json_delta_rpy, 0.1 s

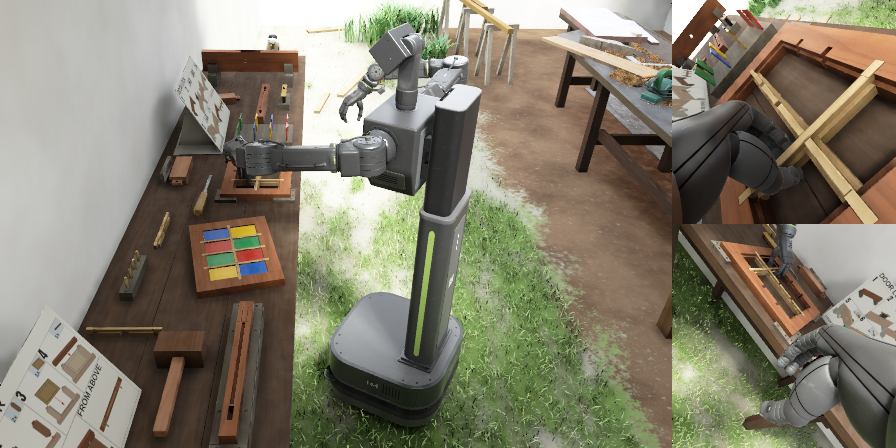R 397 -359 151, 0 0 -100, 70 72 0, 40, tips 13 13 105, 18 65 105, 4 66 105, -11 66 102, -23 68 92. L 603 53 16, -1 2 -100, -39 92 2, 15, tips 13 -24 104, 17 -52 105, 3 -51 105, -10 -49 102, -23 -49 92. Base. Camera -516 1563 1076, 38 -74 -55, -89 -46 2

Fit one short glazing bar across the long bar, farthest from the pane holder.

{"left": {"grip": 0.21, "middle": {"middle_x": 0.0, "middle_y": -1.0, "middle_z": 0.0}, "ring": {"ring_x": -0.1, "ring_y": -1.1, "ring_z": 0.0}, "little": {"little_x": -0.1, "little_y": -1.3, "little_z": 0.0}}}
